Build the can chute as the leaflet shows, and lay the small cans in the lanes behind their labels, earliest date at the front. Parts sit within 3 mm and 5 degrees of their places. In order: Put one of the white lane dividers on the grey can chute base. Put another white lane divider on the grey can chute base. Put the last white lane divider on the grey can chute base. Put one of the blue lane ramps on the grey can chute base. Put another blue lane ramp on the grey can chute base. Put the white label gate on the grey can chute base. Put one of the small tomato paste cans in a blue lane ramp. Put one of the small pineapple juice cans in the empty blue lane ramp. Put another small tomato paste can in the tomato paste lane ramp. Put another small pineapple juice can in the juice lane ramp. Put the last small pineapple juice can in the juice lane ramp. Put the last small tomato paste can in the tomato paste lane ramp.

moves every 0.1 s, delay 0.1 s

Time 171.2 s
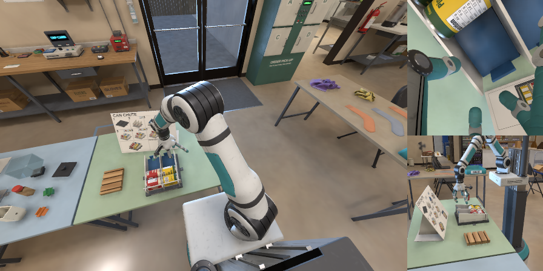C550 R451681375504600500474501597064t500460647i605466636m524533647r477532646l393465634e499550318

R541491549502501495500i504499496r500501500l494498495
R541493549502501495500i506498494
R542495549502501494500i506498495
R542497550502501494500
R541497550502501494500
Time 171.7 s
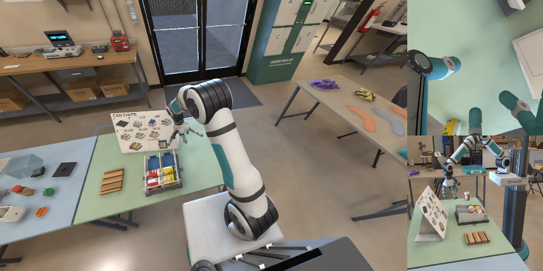C550 R473678402514599502476501597064t500460647i613463629m524533647r477533646l387463629e506555329

R541498550502501494500
R541499550502501495500
R542500550502501495500
R542501550502502494500
R541502550502502494500
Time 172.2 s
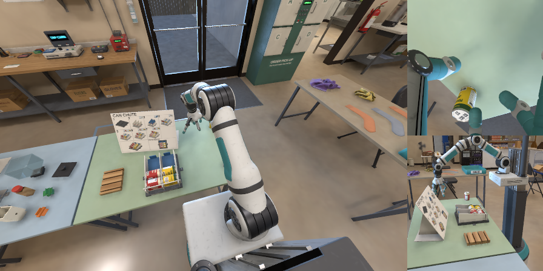C550 R495678429523597504478501598064t500460647i613463629m524533647r477533646l387463629e512568343

R541504549502501495500
R540506548502501495500
R538508545503501495500
R531512536502500496500
R523514527502500497500
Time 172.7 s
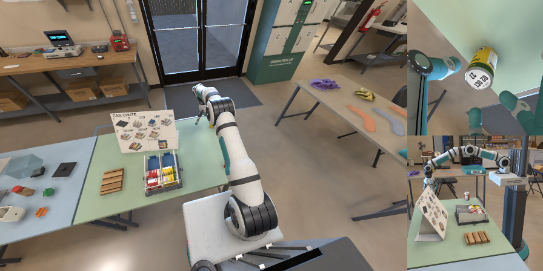C550 R515682453532595505480501598064t500460647i613463629m524533647r477533646l387463629e518590355

R513516515
R505515505501500499500
R501509500
hold
hold
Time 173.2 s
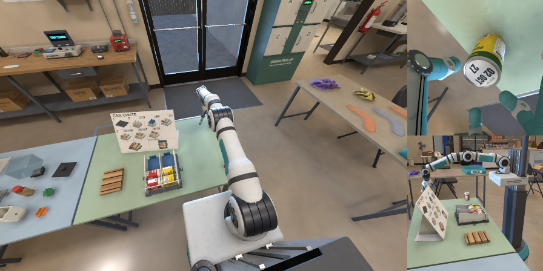C550 R519688458533594506481500598064t500460647i613463629m524533647r477533646l387463629e519600358

R500499498
hold
hold
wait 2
R501504498
R500510497501500500500
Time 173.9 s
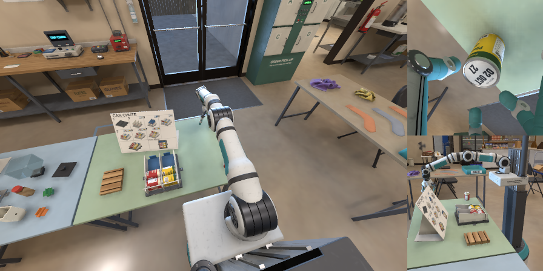C550 R519689457533594506480500598064t500460647i613463629m524533647r477533646l387463629e519600358

R500516498
R501520499
R501524499
R501524499
R501519499
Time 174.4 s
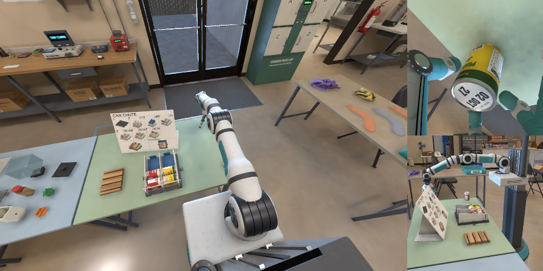C550 R518700457534594507481500598064t500460647i613463629m524533647r477533646l387463629e518607359

R501514498
R501506499
R501501499
hold
hold
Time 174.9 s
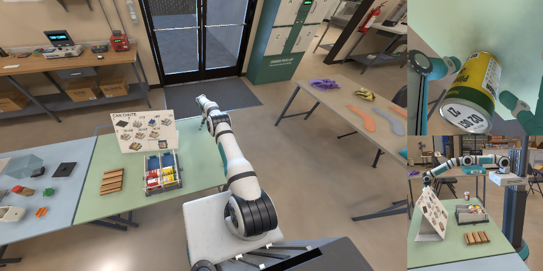C550 R519704457534594507481499598064t500460647i613463629m524533647r477533646l387463629e518609359

R501499499t500502500m499498500r501499500
Rt500506500m497495500r503496500
Rt500509500m495493500r505493500
Rt500505500m497496500r506491500
Rt500501500m497496500r503496500
Rt500502499m499498499r500499500
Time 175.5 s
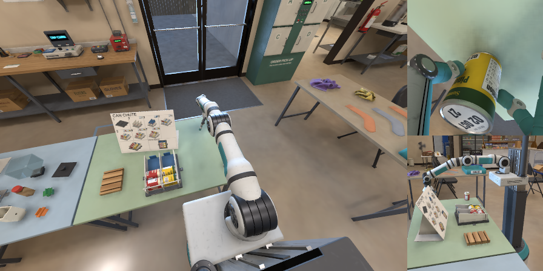C550 R519704457533594507480499598052t500465647i613463629m520528647r481527647l387463629e518609359

R501500499t500506498i499500501m497496498r501498498l501500501
R501498499t500510496i496501504m496494497r503495497l503501503
R501491499t500511496i493503506m495493497r505494497l507502506
R500483498i493503506l507503506
R497475493499500504500i494502505m495492497r504494498l507502506
R494473487498500510500i494502505l506502505
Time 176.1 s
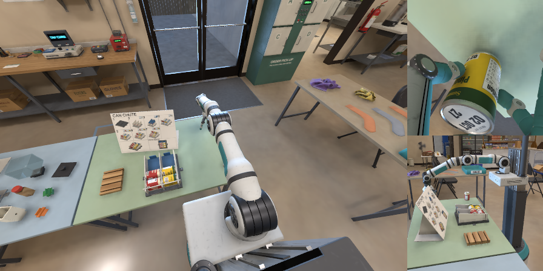C550 R518700457533594507480500598050t500467646i606466635m520527647r481527646l394465635e519603358

R491477480496500517500i494502504l506502505
R488485474495500523500i494502504l504501503
R486492470494500526500
R485496469494500528500i495501503
R485502470494500528500
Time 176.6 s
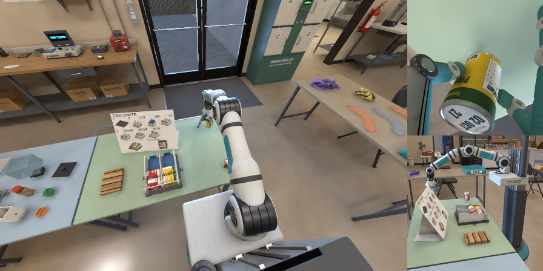C550 R510693444497600499480500598050t500467646i599468640m520527647r481527646l400467640e527582354

R486507471495500526500i495501503
R488513475495500523500
R490518481496500518500
R495521489498500511500
R499520495499500504500
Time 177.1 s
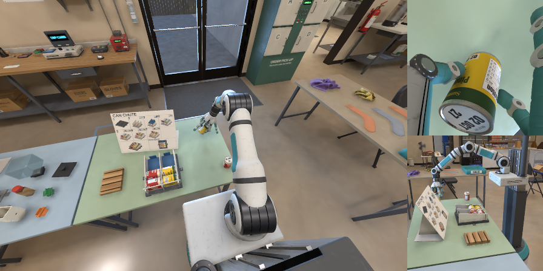C550 R503698433461592493481500598050t500467646i594469643m520527647r481527646l400467640e533581354

R506514500500500497500
R511510501502500492500
R511508501503500488500
R510510500503500485500
R508510500503500482500
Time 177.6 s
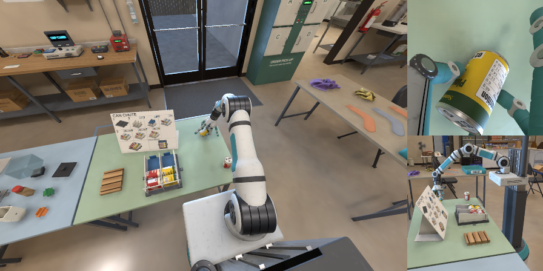C550 R506705432466594494481499598051t500467647i593469644m520529647r481527647l400467640e532584356

R506509500504500481500
R503505500503500486500m497489497
hold
Rm499489497r501491497
hold
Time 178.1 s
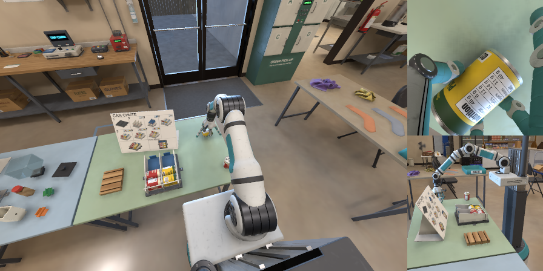C550 R509709433490599498481500598051t500466647i593469644m518529647r483528647l400467640e526583355

R500499499501499499500t500508497m498492498r501494498
R498499498501499494500t500503499m500497499r500498499
R496499498502500490500t500501500m500501500r500501500
R496499498502500492500t500500499r499501500
Rt500500499m501501500r499501500
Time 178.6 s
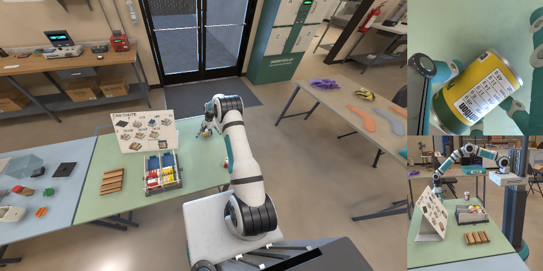C550 R508709432499600500480500598053t500464647i593469644m518530646r483529647l400467640e523583354

Rt500499499m501501500r499501500
Rt500498500m503503500r498502500
Rt500496500i506498496m505504500r495504500l496499497
Rt500496500i511497493m504503500r494503500l492498493
Rt500498500i512497492m503500500r496502500
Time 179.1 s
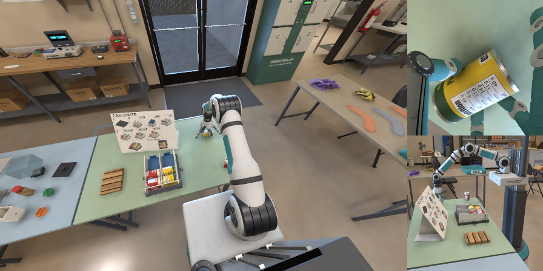C550 R508709432500600500480500598061t500461647i594469643m521533647r480532647l400467640e522583354

Rt500503500i515496488m500497500r501496500l489497491
R501500499t500507500m497494500r504493500
Rt500510500m495492500r506491500
Rt500506500m494491500r501498500
Rt500504498i500499500m499498499r501497498
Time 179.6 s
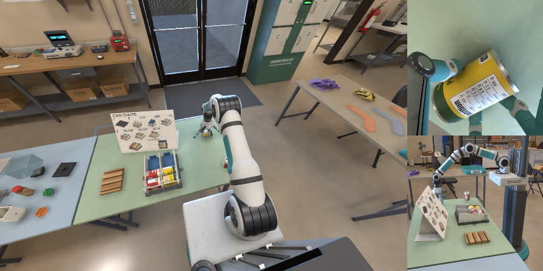C550 R508709432500600500480500598057t500463648i612464629m521530647r480529648l389464631e522583354

Rt500508496i496501504m498496497r503494497l502500501
Rt500511495i494502505m497493496r505491496l506502505
Ri494502505l508502506
R500498500t500511496i494502505l506502505
R500490500i494502505r504491497l503501502
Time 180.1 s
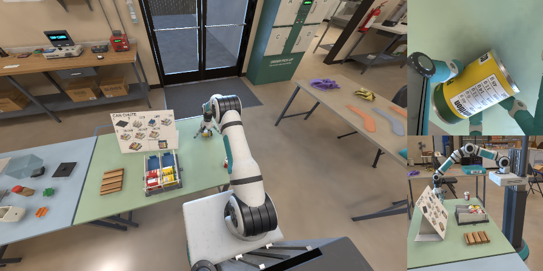C550 R508709432500600500480500598055t500464647i607465634m520530646r480529646l398467638e522583354

R499481497i494502505m497492497
R492474489i494502504l501500500
R482471480i495502504l503501502
R470471470l505502503
R463472461500499500500i496501502r503491497l505502503
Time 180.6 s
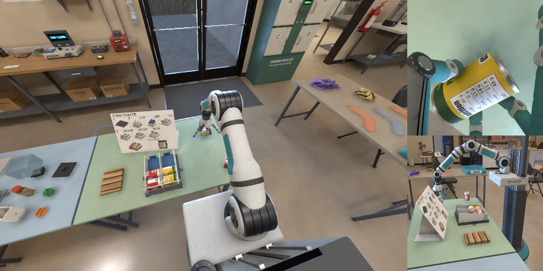C550 R502699427500600501480499598055t500464647i599468640m520529646r480529646l401468640e519571347

R459475456i501500499m497492498
R458476455499499500500r503490497l503501502
R458478455499499500500
R457480454499499500500
R457482454
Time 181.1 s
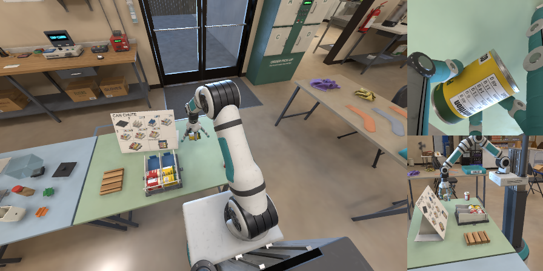C550 R480686404501600501478499598055t500464647i595470643m520529646r480529646l406470644e510555331

R457483454499499500500
R457484453499498501500
R456486453
R457489454500499500500
R459492456500499500500
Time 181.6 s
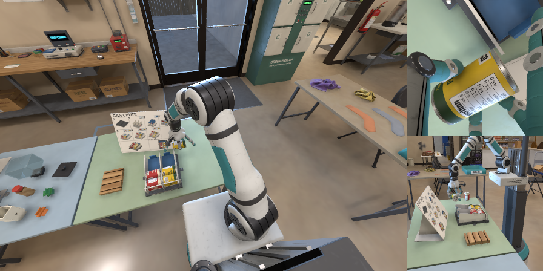C550 R456679379500600501476499597055t500464647i595470643m520529646r480529646l407470644e502548317

R465498463m498492497r502490497l499500499
R474504471499499501500
R485510483
R495513493m499492498l502500501
R500509499
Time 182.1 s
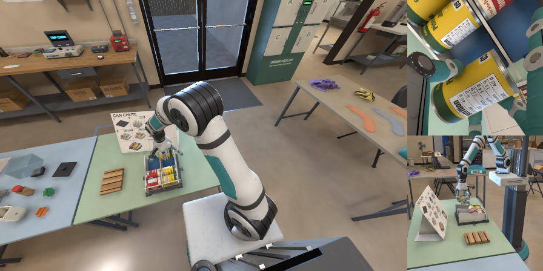C550 R441681364501600501475500597055t500464647i595470643m520529646r480528646l406470643e495549313

R501502499
R501498499
hold
hold
R501501500500499500500
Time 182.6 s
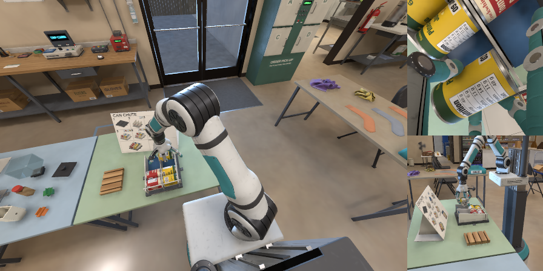C550 R441683364500600500475500597055t500464647i595470643m520529646r480528646l409470645e495550314

R501504501
R501507501500499500500
R501509500
R501512499
R502515499
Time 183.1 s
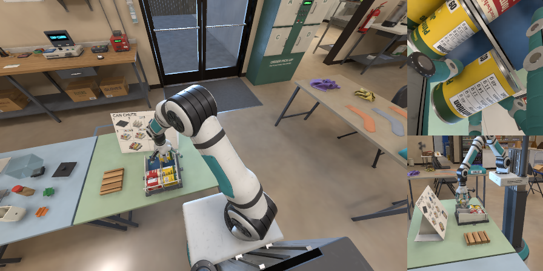C550 R441688365501600500473500596055t500464647i595470643m520529646r480528646l409470645e493552316

R502515499
R501515499
R501513499
R501511499i504498497m500491498
R501507499
